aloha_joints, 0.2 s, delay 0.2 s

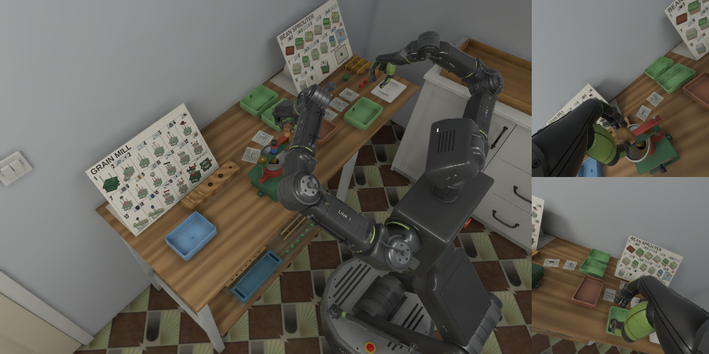R joints 123 73 -83 110 -87 88 -126, 435 -310 318, 3 26 -97, 98 -17 -1, 26, tips 15 26 124, 24 67 125, 6 67 125, -10 40 66, -22 39 60. L joints 126 23 -100 86 89 -82 63, 539 68 307, 0 5 -100, -100 -1 0, 22, tips 15 -27 124, 24 -64 125, 6 -63 125, -10 -43 56, -22 -42 51. Torso joints 340. Base. Camera -39 780 1287, 41 -42 -81, -73 -68 -1
[2.206, 0.398, -1.749, 1.508, 1.550, -1.425, 1.095, 0.23, 0.015, -0.027, 0.124, 0.024, -0.064, 0.125, 0.006, -0.063, 0.125, -0.010, -0.043, 0.056, -0.022, -0.042, 0.051, 2.139, 1.267, -1.451, 1.920, -1.515, 1.538, -2.193, 0.27, 0.015, 0.026, 0.124, 0.024, 0.067, 0.125, 0.006, 0.067, 0.125, -0.010, 0.040, 0.066, -0.022, 0.039, 0.060, 0.340, 0.000, 0.000, 0.000]

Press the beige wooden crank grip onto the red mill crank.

[2.150, 0.203, -1.755, 1.324, 1.526, -1.405, 1.111, 0.07, 0.017, -0.046, 0.118, 0.022, -0.054, 0.122, 0.006, -0.055, 0.122, -0.011, -0.043, 0.056, -0.022, -0.042, 0.051, 2.141, 1.265, -1.450, 1.922, -1.515, 1.539, -2.190, 0.27, 0.015, 0.026, 0.124, 0.024, 0.067, 0.125, 0.007, 0.067, 0.125, -0.010, 0.040, 0.066, -0.021, 0.039, 0.060, 0.340, 0.000, 0.000, 0.000]
